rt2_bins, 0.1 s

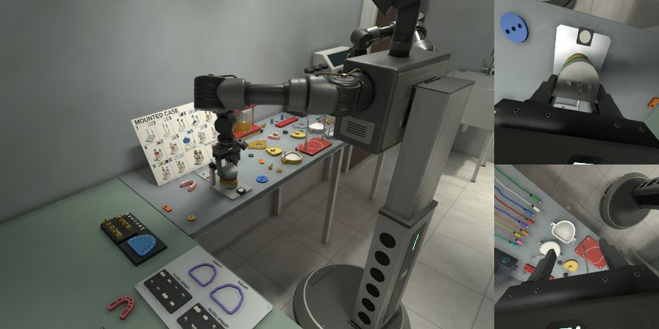R 434 -368 251, 0 0 -100, -85 53 0, 81. L 461 397 88, -1 0 -100, -9 100 0, 72. Base. Camera -458 1040 755, 67 -55 -50, -63 -78 0

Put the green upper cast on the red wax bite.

0 128 128 128 128 128 128 67 128 128 128 128 128 128 54 128 128 128
